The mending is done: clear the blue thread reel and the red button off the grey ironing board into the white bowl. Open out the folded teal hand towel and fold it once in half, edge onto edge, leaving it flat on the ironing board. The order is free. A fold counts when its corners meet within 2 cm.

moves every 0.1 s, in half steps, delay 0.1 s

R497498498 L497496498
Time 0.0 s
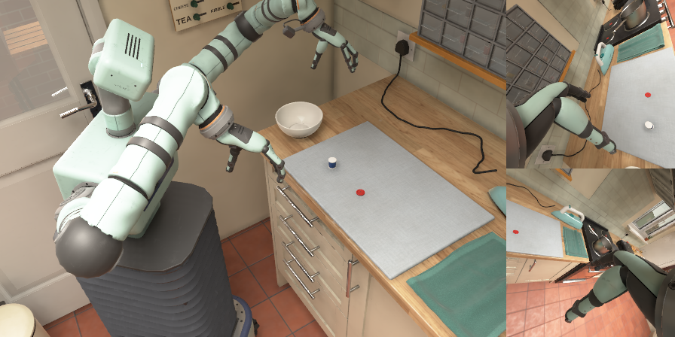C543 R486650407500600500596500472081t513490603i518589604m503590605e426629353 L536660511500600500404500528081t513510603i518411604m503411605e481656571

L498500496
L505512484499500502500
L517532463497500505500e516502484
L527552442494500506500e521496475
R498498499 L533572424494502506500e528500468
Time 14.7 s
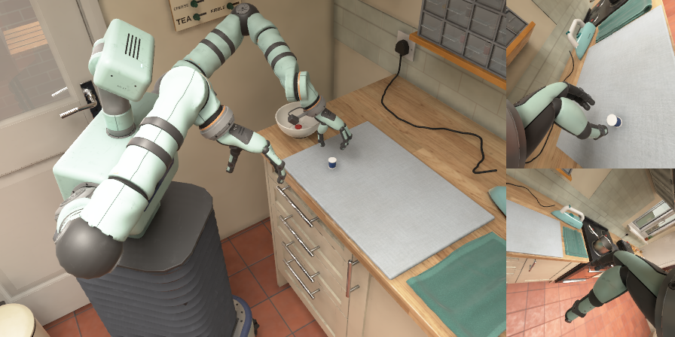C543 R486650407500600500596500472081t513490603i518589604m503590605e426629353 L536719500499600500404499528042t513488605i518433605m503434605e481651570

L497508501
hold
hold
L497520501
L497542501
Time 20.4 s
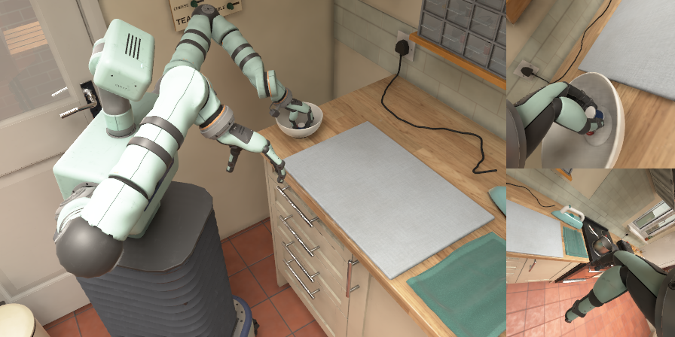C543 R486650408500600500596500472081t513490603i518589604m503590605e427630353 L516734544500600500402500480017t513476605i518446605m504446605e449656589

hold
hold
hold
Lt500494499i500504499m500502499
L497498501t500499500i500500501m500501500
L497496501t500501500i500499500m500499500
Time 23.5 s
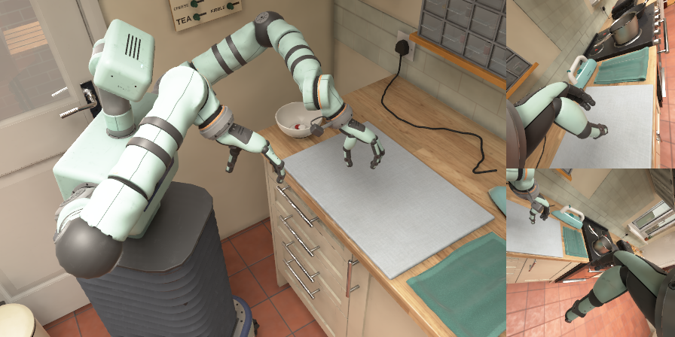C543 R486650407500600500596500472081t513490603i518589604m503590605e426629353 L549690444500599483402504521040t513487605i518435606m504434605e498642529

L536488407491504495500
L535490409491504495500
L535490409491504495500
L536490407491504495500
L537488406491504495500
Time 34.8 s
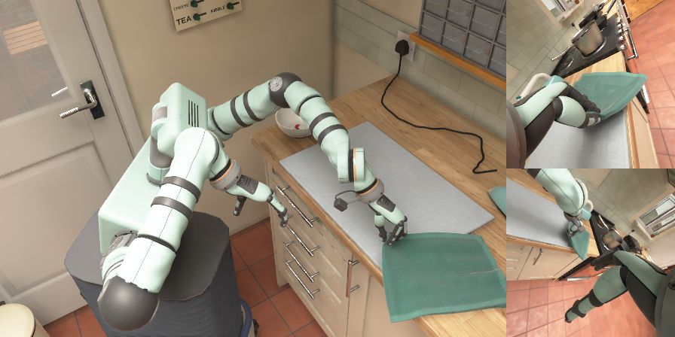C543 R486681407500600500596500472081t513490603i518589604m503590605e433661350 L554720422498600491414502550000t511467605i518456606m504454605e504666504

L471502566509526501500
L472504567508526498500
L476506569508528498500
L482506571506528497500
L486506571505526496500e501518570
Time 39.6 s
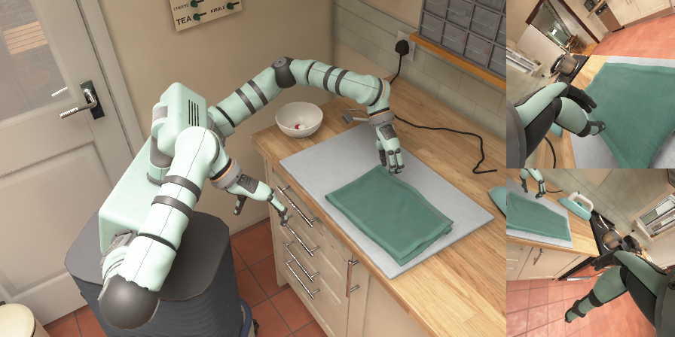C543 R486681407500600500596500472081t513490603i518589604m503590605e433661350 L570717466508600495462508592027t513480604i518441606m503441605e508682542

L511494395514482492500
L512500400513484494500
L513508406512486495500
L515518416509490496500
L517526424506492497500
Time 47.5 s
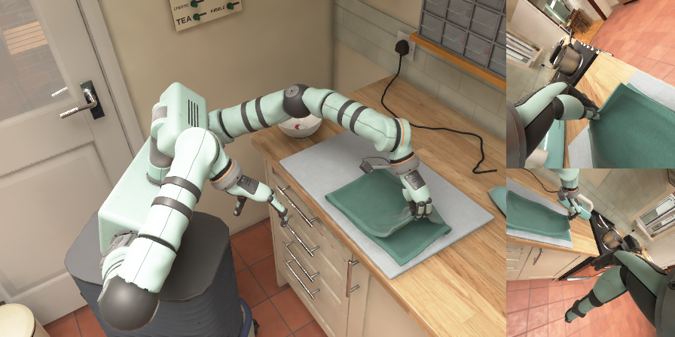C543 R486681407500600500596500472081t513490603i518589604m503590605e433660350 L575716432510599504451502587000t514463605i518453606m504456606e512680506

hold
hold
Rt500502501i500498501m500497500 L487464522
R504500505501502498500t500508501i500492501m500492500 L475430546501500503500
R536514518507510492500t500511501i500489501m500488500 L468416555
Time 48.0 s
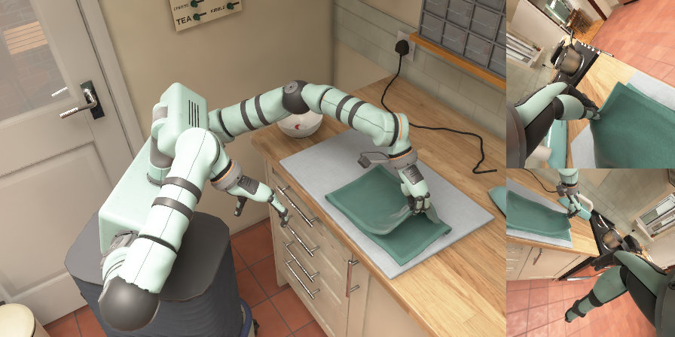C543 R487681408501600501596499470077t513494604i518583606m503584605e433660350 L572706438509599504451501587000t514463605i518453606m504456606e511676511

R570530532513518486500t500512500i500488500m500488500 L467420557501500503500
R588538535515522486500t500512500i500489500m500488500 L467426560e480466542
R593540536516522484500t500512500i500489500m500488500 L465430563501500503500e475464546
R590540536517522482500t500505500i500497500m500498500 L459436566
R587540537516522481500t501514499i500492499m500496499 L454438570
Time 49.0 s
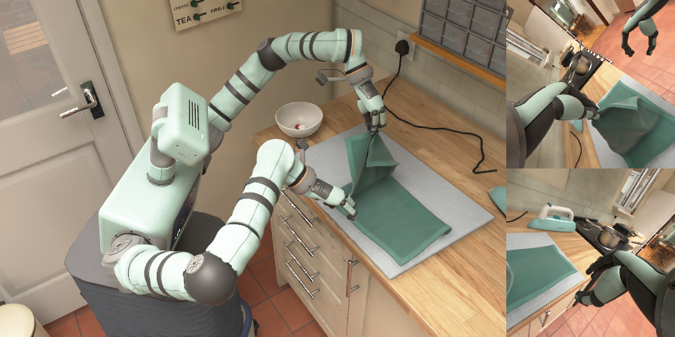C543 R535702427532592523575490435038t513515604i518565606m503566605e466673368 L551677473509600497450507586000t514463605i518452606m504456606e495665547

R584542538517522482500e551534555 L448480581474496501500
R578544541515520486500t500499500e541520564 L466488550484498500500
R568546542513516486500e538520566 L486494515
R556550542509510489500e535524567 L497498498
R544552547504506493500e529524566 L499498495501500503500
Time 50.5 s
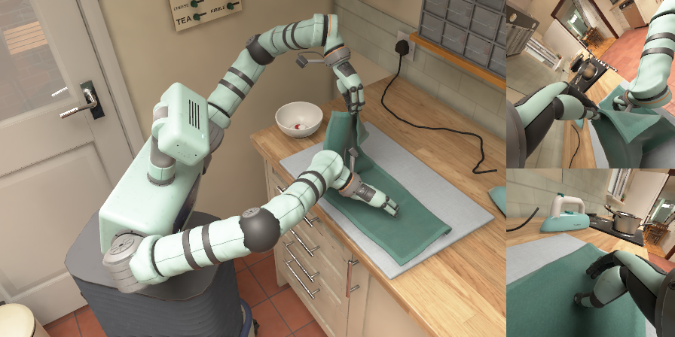C543 R564734455548583527561490422039t513514604i518565605m504565605e483688404 L544675484509599485448517584000t514463605i518453606m504456606e488670560

hold
hold
Rm500501500 L498496496
Rt499499500 L499496495
hold
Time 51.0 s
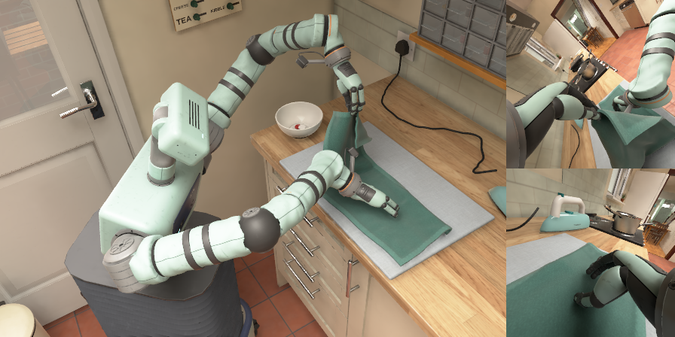C543 R564734455548583527561490422040t513514604i518565605m504566605e483688404 L544675483509599485448517584000t514463605i518453606m504456606e489670559

Rt499499501
hold
Rm499501501
Rt499498500
hold
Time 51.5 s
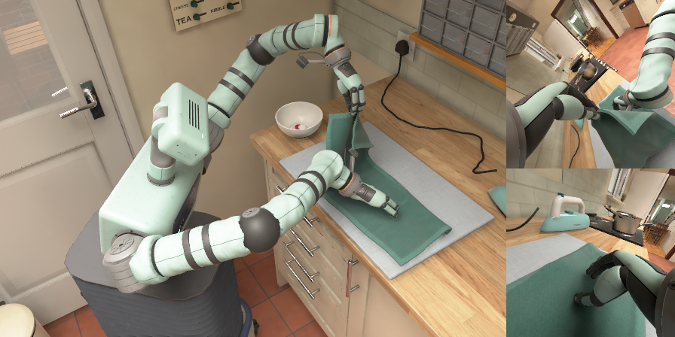C543 R564734455548583527561490422039t513514605i518565605m503566605e483688404 L544675483509599485448517584000t514463605i518453606m504456606e489670559

hold
hold
hold
Rt498498500
hold
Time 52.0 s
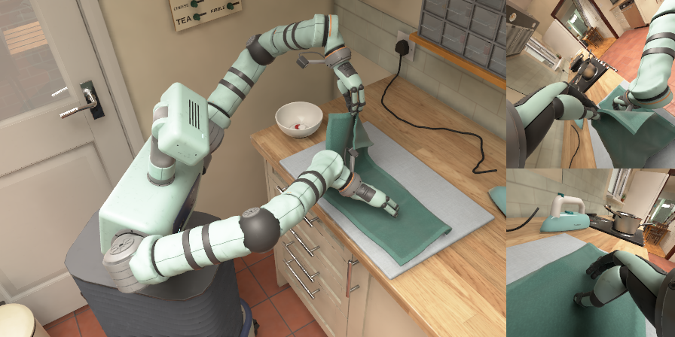C543 R564734455548583527561490422040t513513605i518565605m503566605e483688404 L544675483509599485448517584000t514463605i518453606m504456606e489670559

hold
Rm500501500
hold
hold
hold
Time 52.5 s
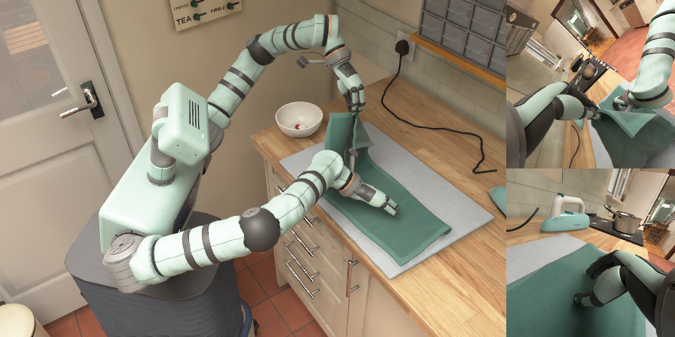C543 R564734455548583527561490422040t513513605i518565605m503566605e483688404 L544675483509599485448517584000t514463605i518453606m504456606e489670559

hold
hold
Rt498497499
hold
hold
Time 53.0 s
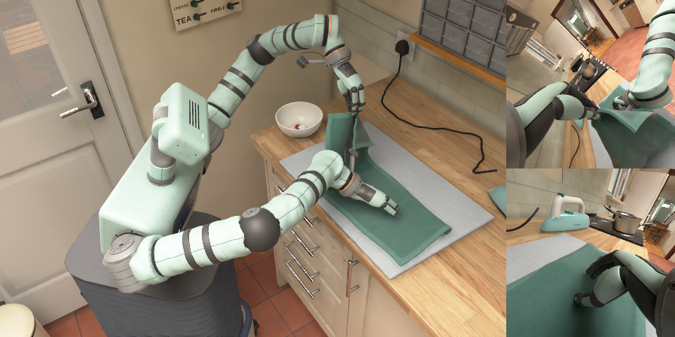C543 R564734455548583527561490422040t513513604i518565605m503566605e483688404 L544675483509599485448517584000t514463605i518453606m504456606e489670559

Rm501501500
hold
hold
Rt498498501
hold
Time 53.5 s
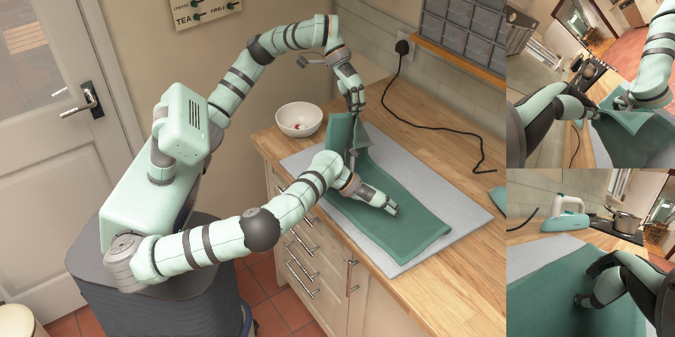C543 R564734455548583527561490422041t513513604i518565605m504566605e483688404 L544675483509599485448517584000t514463605i518453606m504456606e489670559

Rt498499501m499501500
R499500495 L497500498
R509500473 L493514505495500497500
R522500446t498499500m499500501 L488532512492500493500
R529500431 L486540515491500492500
R531500428t498501500 L486542515490500494500
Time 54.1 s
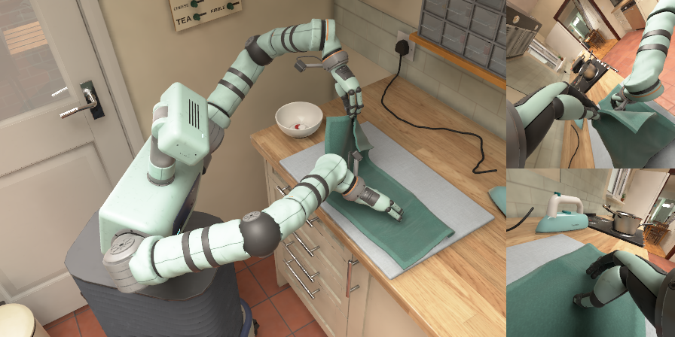C543 R569734446548583527561490422042t513511605i518565605m503565605e483689398 L543681485513597480449523583000t514463605i518453606m504456606e486674566

R531500428 L486542515489500496500
R530500429m500502500 L486542515490500494500
R531502428t498502499 L490554508493500496500
R531500428t498503499m500503500 L495566501495500497500
R531500428 L496574495495500497500
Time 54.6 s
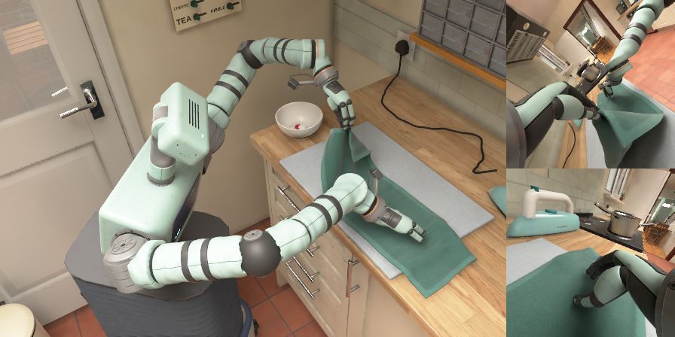C543 R578734428548583527561491422041t513512604i518565605m503565605e483692389 L540696488517595472450533580000t514463605i518453606m504456606e479683575

R531500428m500502501 L497574494495502497500
R528500428t498502500 L497574494495502497500
R528500428m500499500 L498576492495500497500
R525510438 L500572488
R519520451 L503566483e518498490
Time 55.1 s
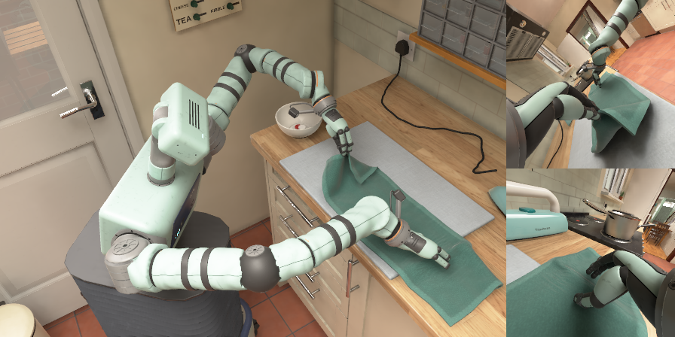C543 R586734410548583528562491422041t515512604i518565605m503566606e482697384 L541717486520593468451537579000t514463605i518453606m504456606e478687577

R515520458 L506556482
R512506468t499500500 L505544484
R507500476 L501536487
R505500480t499500500 L502526489
L500514493
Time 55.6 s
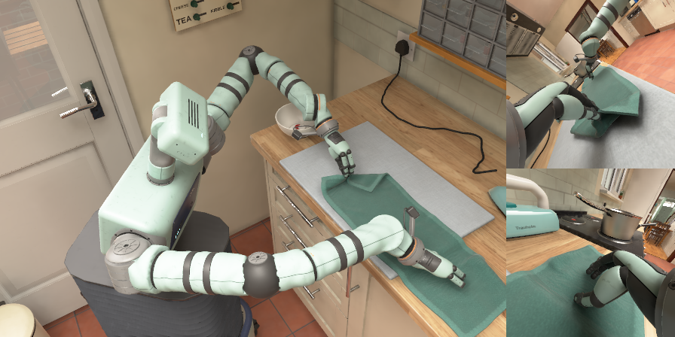C543 R590737402548583527562490422040t513513604i518565605m503565605e483700384 L542730483520593468451537579000t514463605i518453606m504456606e482687575

hold
R498500496
L498496499
hold
R495500497t498500500
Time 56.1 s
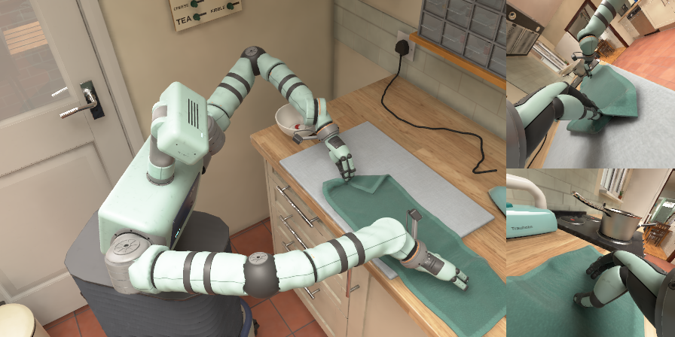C543 R590737402548583527561490422040t513513604i518565605m503565605e483700385 L542731483520593468451537579000t514463605i518453606m504456606e482687575

R483500493m500501500 L494494506
R469502486 L489490515
R458502485t497500500 L486492515
R456500484t496500500 L487498514
R459502483 L490502513
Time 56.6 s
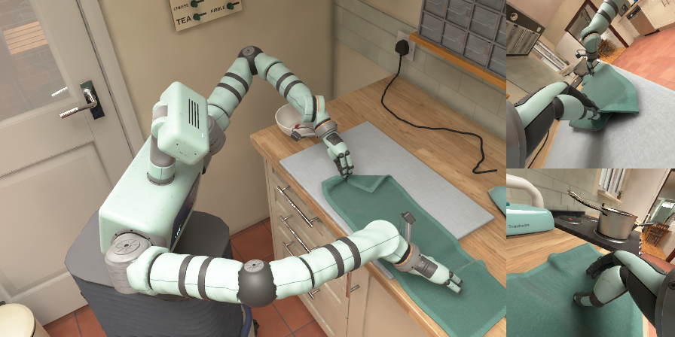C543 R584737399548583527561490422039t514514604i518565605m504566605e479697374 L540730486520593468451537579000t514463605i518453606m504456606e478688577

R461502484t496499500 L491502511
R472500488t495498500 L493500508
hold
Rm500499500
Rt495498500
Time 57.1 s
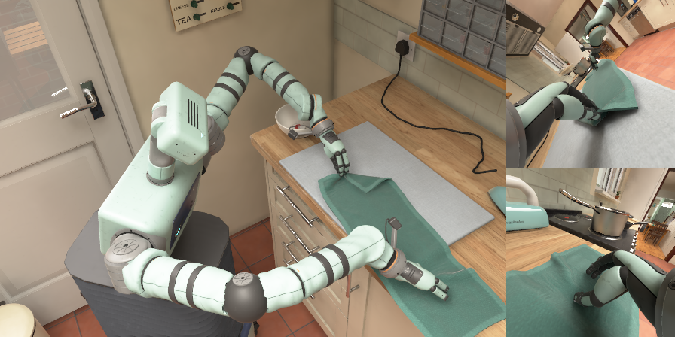C543 R578737397548583527561490422039t513514605i518565605m504566605e476695369 L539731488520593468451537579000t514463605i518453606m504456606e477688579

Rt495497500
R507502504 Lt502474488i499517492m500508495
R523502511m499499501 Lt500494497i500503497m499496498
R535502516 L498496499t499516500i501487500m499487499
R541504517 Lt499523500i501486499m499484499
R541504517 L498496499502500501500t500523498i501484499m500485499
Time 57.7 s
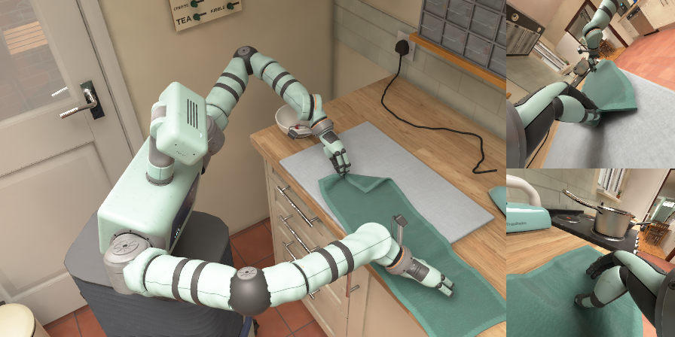C543 R585737400548584528562491422041t511512605i518565605m503565606e480697377 L539731488520593468451537579015t513472605i518444606m503445605e477688579

R539504516t498499500 L497496501505500503500t500514499i500492499m500490500
R526504511t499500500m500501500 L493498505514500508500t500505499i500497500m500496500
R511504504 L489500510524502514500
Rm500501499 L487500511529502517500
Rt499500499 L487500511531500518500
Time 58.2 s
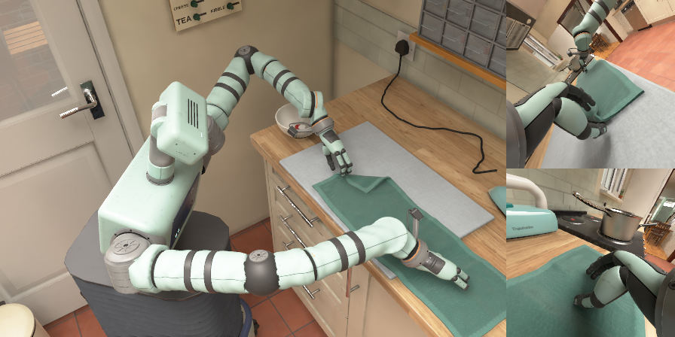C543 R591737402548584528562491422041t511512605i518565605m503565606e484701386 L537731490512597481450523583037t513485604i518436605m503436605e479687577

R496490502m501501499 L487500514531500518500
R494472506t499501500m501501500 L488496516531502518500
R487452522t500501500 L490472513526502515500
R473440547t502501500 L495434504516500509500
R463450571500498500500t502501500 L519434483511500504500e534466457
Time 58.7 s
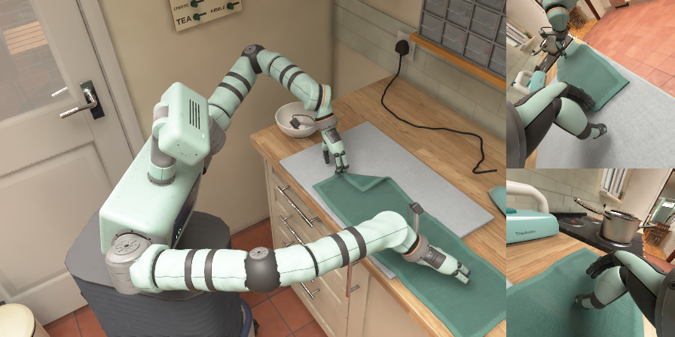C543 R590730406548583527561490422041t511513604i518565605m504566605e483695387 L535728495496600506449493586037t513485604i518436605m503437605e483683572

R459474585500496500500m500499500 L552464454513500505500
R461494591 L576488433514500508500
R462500593500496500500 L585500427512500507500
R464510581e505502526 L559502447510500503500
R471526557 L520500477e521498464
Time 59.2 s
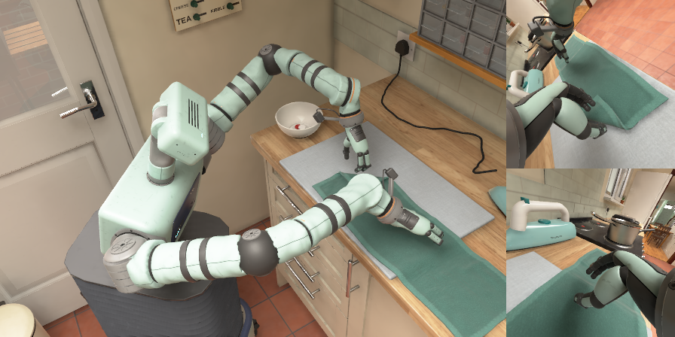C543 R580726430548583528563490423040t513513604i518565605m504565605e482689392 L551721482489598517450479584037t513485604i518436605m503436605e500676550

R481534533 Le504496489
R490530513 L496494500
R496522500
R498508496
hold
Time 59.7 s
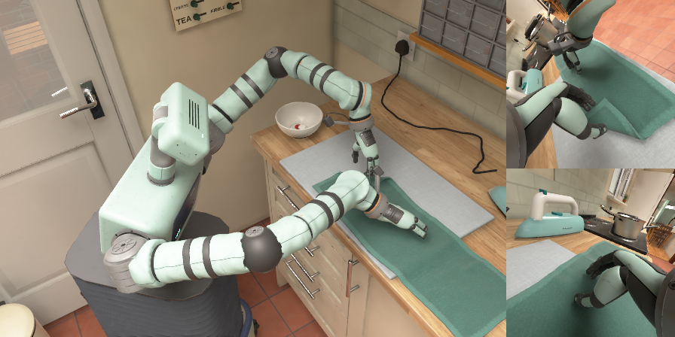C543 R577734436547583528564490423040t513513604i518565605m504565605e483692394 L553721481489598518450479584037t513485604i518436605m503436605e500675549

hold
hold
Rt499500501m499501501
L499502495
L508516479502500501500
R499500497t499499500 L513530466505500503500
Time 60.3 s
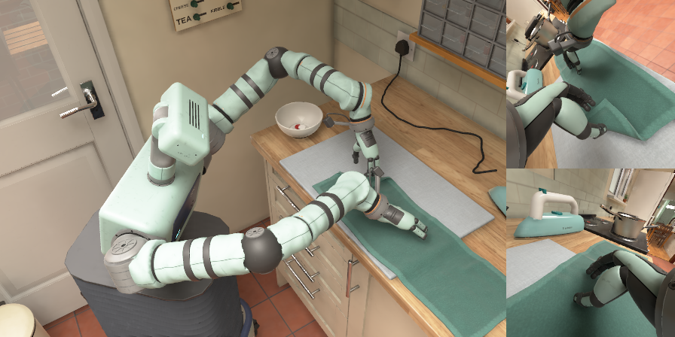C543 R577734436547583528564490424039t513514605i518565605m503566606e483692394 L553722480489598518450479584037t513485604i518436605m503436605e502676548

L512536468
Rt498499500 L507534476502500501500
Rm500501500 L502530489
L497522501
L493510512
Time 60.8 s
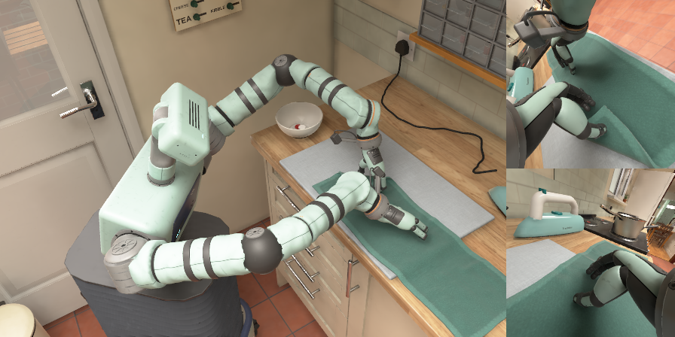C543 R577734436547583528564490424040t513513605i518565605m503565605e483692394 L556732474487597521451476584037t513485604i518436605m503436605e506679543

L493500524
Rt498499499 L492494530
L493492535i500501500
L497486540
L503482546
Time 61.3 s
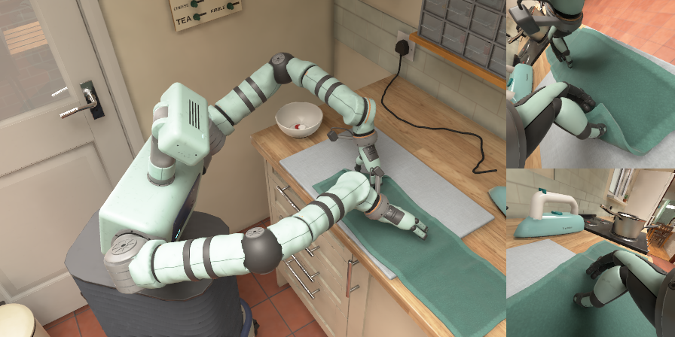C543 R577734436547583528564490424040t513513604i518565605m503565605e483692394 L554732482488597520451476584037t513485604i518436605m503436605e502680550

Rt498500500m500501500 L507478551
L507480555
L509486556e486500520
L512492555
L512500555
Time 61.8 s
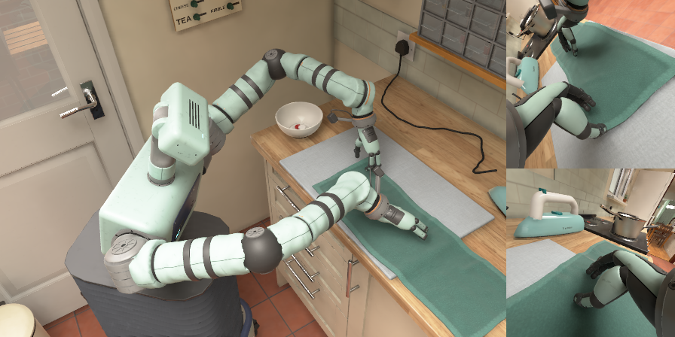C543 R577734436547583528564490424040t513513604i518565605m503566605e483692394 L557728497488597520451476584036t513485604i518437605m503436605e497680558

L512500551498500499500
Rt497500500 L509480536490500494500
L502462520478502490500
L496450507472502488500
L496450500472502488500
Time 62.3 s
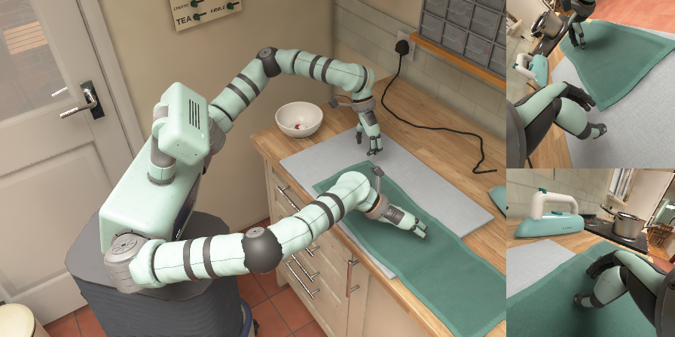C543 R577734436547583528564490424040t513513604i518565605m503566605e483692394 L559722507494600506450492586036t513485604i518437605m503436605e492683565

R497500498 L497468498482500494500
Rt498500500 L498488499494500499500
Rt498499501 L499498497
hold
hold
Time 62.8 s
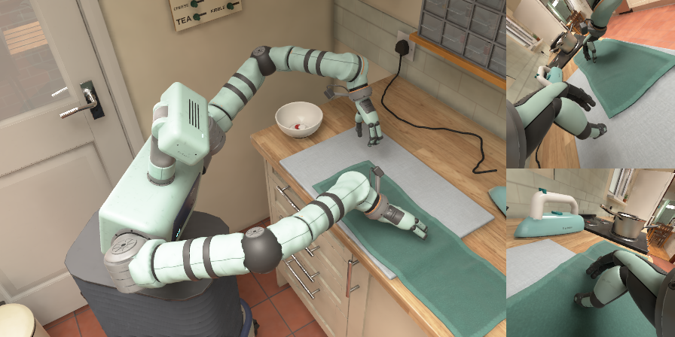C543 R577734436547583528564490424040t513513605i518565605m504566605e483692394 L560718506497600498451500587036t513485604i518437605m503436605e490684567

Re504518500
Re505526499
R495486501t499502499
R488448512500498500500t500507499i500496500m500498500
R473426526499496502500t501513497i500493499m500496499 L496496500
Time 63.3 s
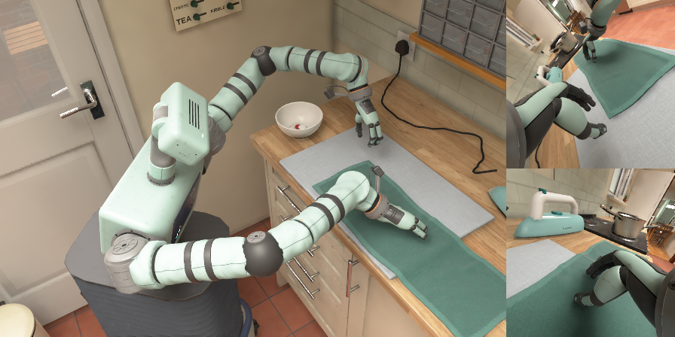C543 R577732436547584528564490424039t512514605i518565605m503566605e483691393 L560718506497600498451500587036t513485604i518437605m503436605e490684567

R449442544494494506500t501499500i500499500m500498500
R430468556491492511500
R424486562490490513500t500493501
R424496562490490513500
R422498561490490513500
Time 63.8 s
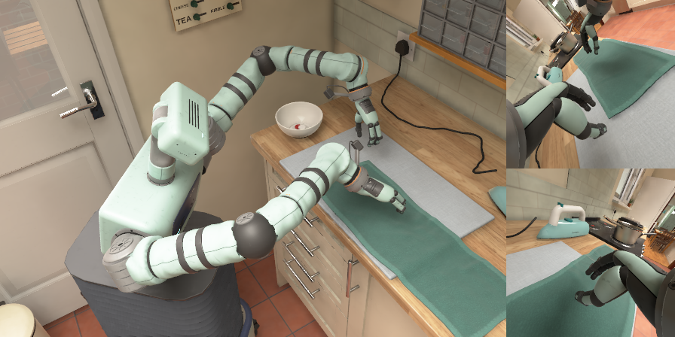C543 R559722452538589525571490430036t513515604i518563605m503564605e480680398 L559718507497600498451500587036t513485604i518437605m503436605e490683567

R420498565491490516500e494482534
R420498565491490516500e494484538
R420498565489490515500e492484542 L497502489
R421498563490488513500 L500518468
R429506558491490511500 L502532453501502498500
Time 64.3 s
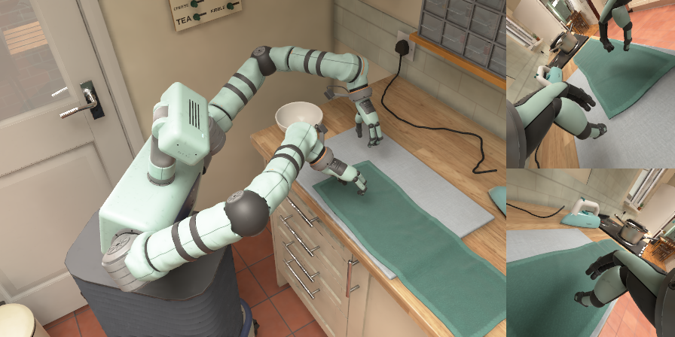C543 R539722468525595520577493437036t513515604i518563605m503564605e477673408 L560719505497600498451500587036t513485604i518437605m503436605e491684566

R444522548494492510500 L501536447500504496500
R460536537496496507500 L500540456e522502478
R478542522498498503500 L500542477
R489540510e517536507 L498538492
R495530501e518538497 L497530498
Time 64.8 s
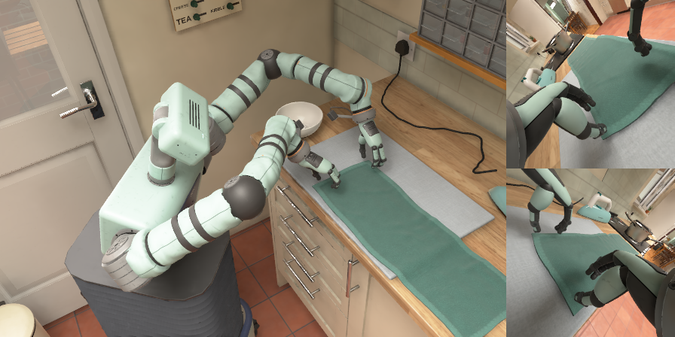C543 R528732478518597516581495441036t513515604i518563605m503564605e478677415 L561732495499600499452501588036t513485604i518437605m503436605e495685563

R497518498 L497518498
L497506498
R498500499
Li500499500m500499501
Lt501500501
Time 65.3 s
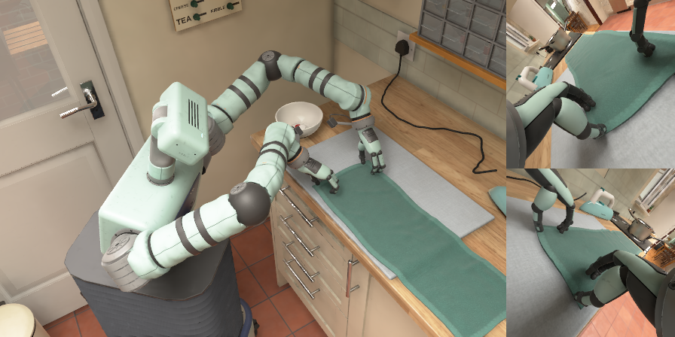C543 R528734478518597517581495441036t513515604i518563605m504564605e479679414 L561734495499600498452501588036t512485604i518437605m503437605e496686563

Rt499505500i500496500m500496500 Lt501496500i500504500m500503500
R502500497m500495500 L499502497m500504500
R503500495i500496500 L500502496t500495500i500504500m500505500
R503500495t500505500i500496500m500495500 L500502496i500505500m500504500
R503500495i500496500m500495500 L500502496t500496500m500504500
R503500495t500504500i500496500 L500502496t500496500i500505500m500504500
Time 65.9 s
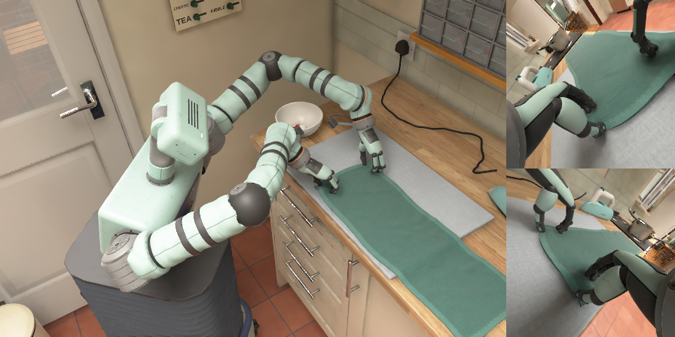C543 R528734478518597517581495441024t513521605i518557605m504558605e479680414 L561734494499600498452501588026t512482604i518443605m503443605e496686562

R503500495t499504500i500496500m500495500 L500502496t500495500i500505500m500504501
R503500495t499504500i500496500m500495500 L500502496i500505500m500504501
R502500497t499504500i500496500 L500502496t500495500i500505500m500504500
R502500497t499505500i500496500m500495500 L500502496t500495500i500505500m500505500
R502500497t500505500i500496500 L500502496t500495500i500505500m500505500
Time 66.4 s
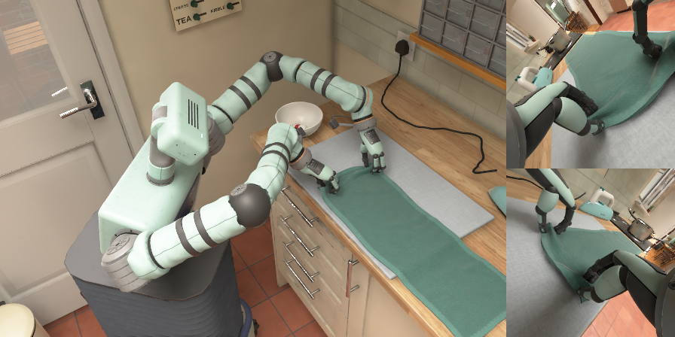C543 R529734477518597517581495441013t513526605i518551605m504552605e479680414 L562734493499600498452501588015t512477605i518449606m503449605e497686561

R505500496t500505500i500496500m500496500 L500502496t501494500i500506500m500504500
Rt500505500i500495500m500495500 L500502496t501494500i500506500m500505500
R502500497t500505500i500495500 L500502496t500494500i500506500
R502500497t499506500i500495500m500496501 L500502496t500494499i500507499m500504500
Rt499507499i500494499m500496500 Lt500493499i500507498m500505500
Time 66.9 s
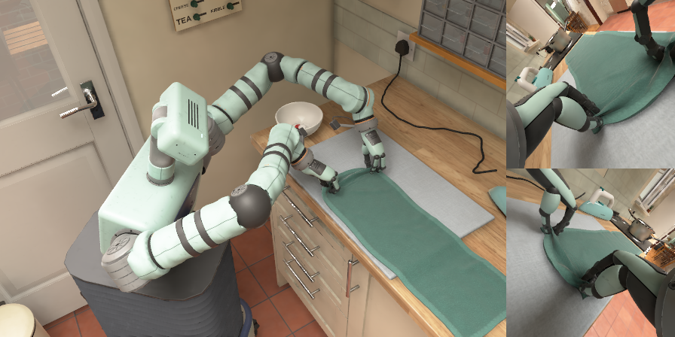C543 R530734476518597516581495441004t513531606i518546606m504547605e479680413 L562734492499600498452501588005t512473605i518456606m503455605e498686560

R499496497t499508499i500493499m500495500 L498498499t500497499i500506498m500505500
R499484497502500501500t499503499m500499500 L500484500i500503499m500505500
R500466496505498503500t500509497i499495498m500498499 L501466498504500500500t501494498m500503499
R502446492511496509500t501521493i498488496m500494497 L501446491512500503500t502483495i498509496m501504497
R501434487516494512500t503530487i498483492m500490495 L499434486518500501500t503473490i498515493m501507495
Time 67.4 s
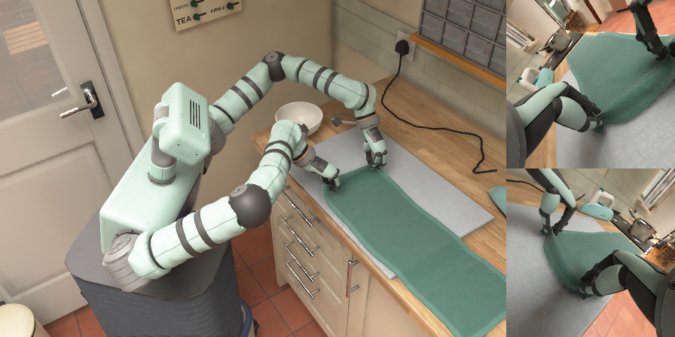C543 R531728476514597521582500442002t513531606i518544606m504546606e478677410 L563728491498600503452497588002t512473605i518458606m503458606e499683558

R503432483520494514500t503533484i498480490m500489494 L500432484520500502500t504469486i498519490m501508494
R503444488516494512500 L501444487517500503500m500508495
R501470494509496508500i498480490 L501468494
Rm502492496 L498490499503498499500
hold
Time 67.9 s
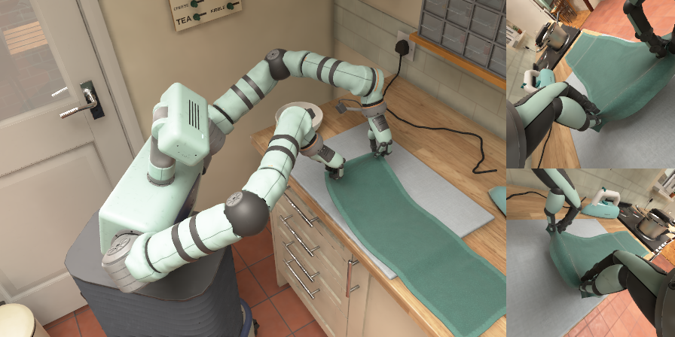C543 R532717474505595532583514446000t514532606i518544606m502543604e478675404 L564717489496599514452486587000t512470605i517457606m501458605e501678551

hold
L497496498
hold
R495496497
R495496497
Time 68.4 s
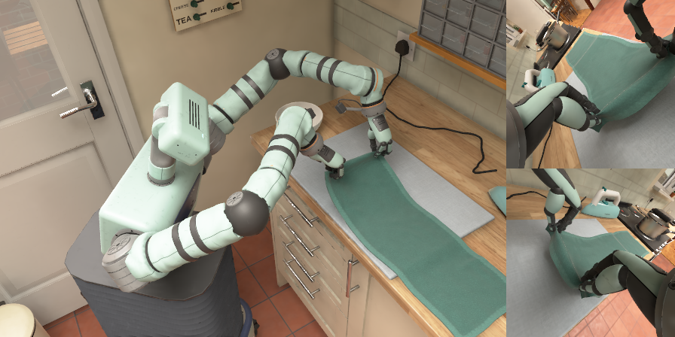C543 R532717474505595532583514446000t514532606i519544606m502543604e478675404 L564717489496599514452486586000t512470605i517457606m501458605e501678552

hold
hold
Re508518498
Re513526501
R497496498e513528498 L498494499
R495468504503504495500e503506506 L494468506497502498500
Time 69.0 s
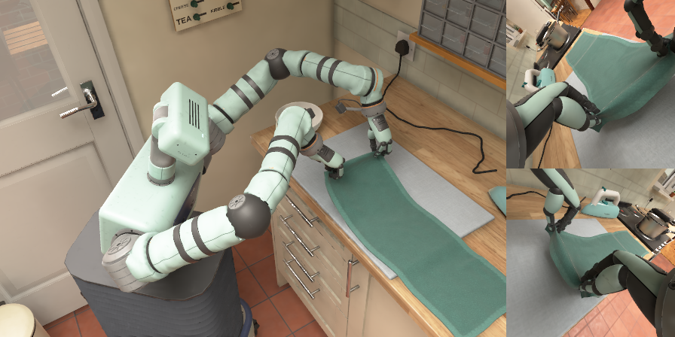C543 R531717473505595532583514446000t514532606i519544606m502543604e479678404 L564717489496599514452486586000t512470605i517457606m501458605e501678551

R491436511506508490500e491482511 L491434516492502498500
R486416515507510488500 L490414522489500498500
R488414516507510488500 L488410521489500498500m503508496
R491414516509510489500 L491412520489500496500e489480498
R491414516510508487500 L491414520489500496500e488478497
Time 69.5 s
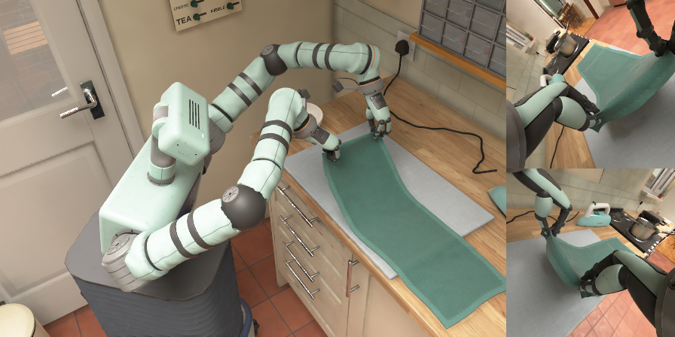C543 R530699477516592536580510441000t514532606i519544606m502543604e474669408 L562699494498600505452495588000t512470605i517457606m504458605e496674554

R489414515510506487500 L489414519489500496500
R486414515509506489500 L489412519487500495500
R485414517511504490500 L486412520485500494500
R485414517511500490500 L484414519484500491500
R486414515511500490500 L485414517484500491500e502494492
